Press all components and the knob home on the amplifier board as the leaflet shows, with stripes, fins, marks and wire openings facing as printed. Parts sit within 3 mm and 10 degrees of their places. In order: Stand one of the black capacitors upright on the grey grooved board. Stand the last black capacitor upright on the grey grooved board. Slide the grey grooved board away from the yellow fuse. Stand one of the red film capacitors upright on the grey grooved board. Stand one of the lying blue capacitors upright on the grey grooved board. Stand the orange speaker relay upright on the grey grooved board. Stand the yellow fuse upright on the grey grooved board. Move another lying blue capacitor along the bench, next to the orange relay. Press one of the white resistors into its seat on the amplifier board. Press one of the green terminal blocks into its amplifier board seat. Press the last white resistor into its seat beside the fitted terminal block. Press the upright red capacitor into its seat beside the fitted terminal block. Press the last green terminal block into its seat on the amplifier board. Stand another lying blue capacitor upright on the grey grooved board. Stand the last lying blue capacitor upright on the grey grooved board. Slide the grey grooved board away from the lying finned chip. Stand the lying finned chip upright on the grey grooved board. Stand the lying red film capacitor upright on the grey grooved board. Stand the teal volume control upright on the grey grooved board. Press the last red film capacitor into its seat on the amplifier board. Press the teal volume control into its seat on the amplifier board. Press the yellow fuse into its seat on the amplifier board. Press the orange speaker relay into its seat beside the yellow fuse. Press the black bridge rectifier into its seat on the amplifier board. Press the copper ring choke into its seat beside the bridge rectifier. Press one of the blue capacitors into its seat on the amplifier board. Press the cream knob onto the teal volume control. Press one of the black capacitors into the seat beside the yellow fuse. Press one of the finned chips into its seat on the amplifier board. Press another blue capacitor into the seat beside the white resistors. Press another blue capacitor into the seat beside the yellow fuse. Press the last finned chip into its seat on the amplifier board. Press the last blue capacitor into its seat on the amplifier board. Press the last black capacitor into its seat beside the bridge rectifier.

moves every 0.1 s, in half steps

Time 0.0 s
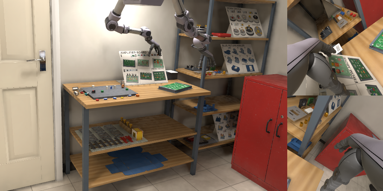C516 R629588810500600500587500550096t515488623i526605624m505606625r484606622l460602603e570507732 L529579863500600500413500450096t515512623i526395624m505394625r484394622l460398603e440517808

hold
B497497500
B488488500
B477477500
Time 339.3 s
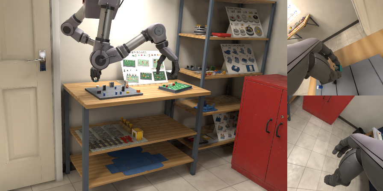C516 R532569610481598490595521523060t515509625i524584626m505584625r486585622l464584610e451554601 L422614743499600499572501569004t514467624i521441626m505455563r488457556l472460551e380526744

B549477450
B553475446
B553475447
B548478452
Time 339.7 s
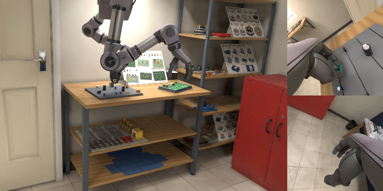C516 R548569589480598493598521507060t515509625i524584626m505584625r486585622l464584610e464554595 L462614739499600499582501557004t514467624i521441626m505455563r488457555l472459551e416526747

B538483462
B525489474
B510495489
hold
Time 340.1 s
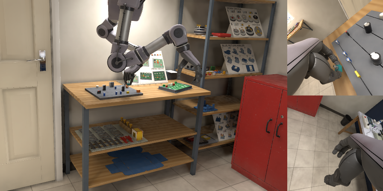C516 R555568578479598495598521499060t515509625i524584626m505584625r486585622l464584610e472554590 L481614734499600499587501550004t514467624i521441626m505455563r488457555l472459551e436526746

hold
hold
hold
hold
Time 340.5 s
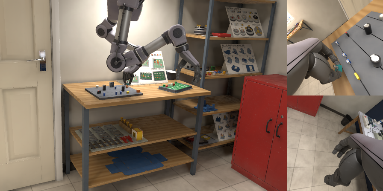C516 R554569578479598495598521499060t515509625i524584626m505584625r486585622l464584610e471554591 L479614735499600499587501550004t514467624i521441626m505455563r488457555l472459551e435526746

hold
L506500510507492500500t507479493
L514500520517482501500
L519502528524474502500
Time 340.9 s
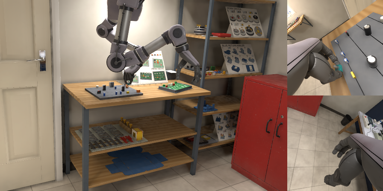C516 R554569578479598495598521499060t515509625i524584626m505584625r486585622l464584610e471554591 L481614737498600505583499555004t515467624i521441626m505455563r488457555l472459551e436526747

L522504533529468501500
L526506540535462500500
L532508546539454500500
L535508551543448498500
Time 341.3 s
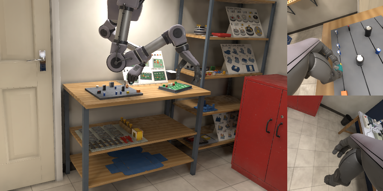C516 R554569578479598495598521499060t515509625i524584626m505584625r486585622l464584610e471554591 L487616747491595530562481576004t516467625i521441626m505455563r488457555l472459551e439527750

L540508555545442497500
L545508559548434495500
L548506562550428491500t503479493
L550504561548426487500
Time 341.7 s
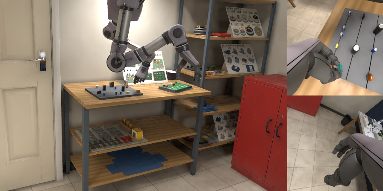C516 R554569578479598495598521499060t515509625i524584626m505584625r486585622l464584610e471554591 L495617761473581553520451585004t515467624i521441626m505455563r488457555l472459551e445528754

L552504560547424486500
L554506559545424482500
L555506558543422479500
L560504557541422475500
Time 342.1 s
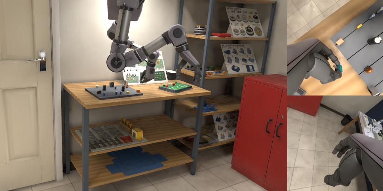C516 R554569578479598495598521499060t515509625i524584626m505584625r486585622l464584610e471554591 L505617774451567555470427562004t515467624i521441626m505455563r488457555l472459551e452530757

L562504556537422473500
L565504554534422468500
L566504556533420466500
L570502559530422464500
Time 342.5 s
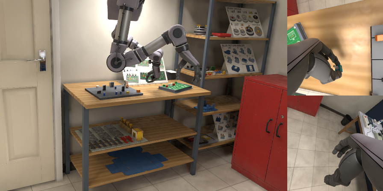C516 R554569578479598495598521499060t515509625i524584626m505584625r486585622l464584610e471554591 L518618785437567539431428513004t515467624i521441626m505455563r488457555l472459551e460532759

L574502558528422460500
L576498557526424457500
L577498559523424453500
L579496562520426451500
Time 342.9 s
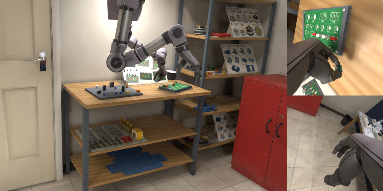C516 R554569578479598495598521499060t515509625i524584626m505584625r486585622l464584610e471554591 L534618797444581518421454460004t515467624i521441626m505455563r488457555l472459551e469534760

L578492561517430450500
L574490558514434450500
L568490555511440452500
L560490550508448455500
